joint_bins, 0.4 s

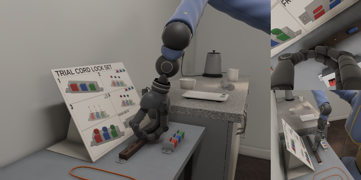R joints 121 -4 -111 120 -57 0 -39, 544 224 23, 25 11 -96, -30 -94 -18, 0, tips 0 -9 158, 15 7 159, -15 7 159. Torso joints 515. Camera 47 806 334, 67 -72 -18, -73 -69 1

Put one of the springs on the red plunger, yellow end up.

128 128 128 128 128 128 128 8 128 124 129 128 133 129 128 133 129 128
